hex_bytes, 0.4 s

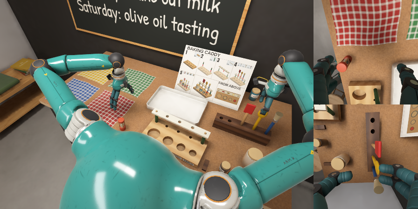R 462 583 556, -1 100 -1, 45 1 89, 48, tips 0 -33 129, 12 32 131, -12 32 131. L -182 682 714, 0 100 0, 58 1 81, 126, tips 0 75 145, 12 -74 147, -12 -74 147. Base. Camera 828, 0 71 70, 100 0 0

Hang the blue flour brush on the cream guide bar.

4BD95A8287FB7F78009EA800800800800800800800800800800800800800800800000800800800800800800800800800800800800
